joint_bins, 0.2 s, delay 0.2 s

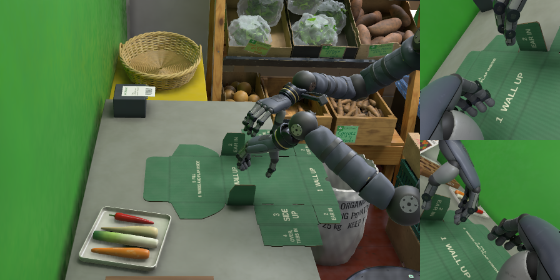R joints 26 34 -30 108 44 -44 1, 593 -106 108, 40 31 -86, 69 51 50, 79, tips 15 -1 124, 21 93 126, 4 93 125, -12 94 122, -28 95 107. L joints 48 17 -43 88 40 -72 6, 623 35 83, 5 -4 -100, -80 60 -7, 52, tips 15 -13 124, 21 -81 126, 4 -81 125, -12 -81 122, -28 -83 109. Torso joints 718. Base. Camera 895 1301 954, -9 -85 -52, -100 7 5

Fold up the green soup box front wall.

76 127 139 152 104 168 126 207 128 128 128 128 128 128 128 128 128 128 128 128 128 128 128 122 127 125 122 124 137 127 139 128 128 128 128 128 128 128 128 128 128 128 128 128 128 128 128 128 128 128
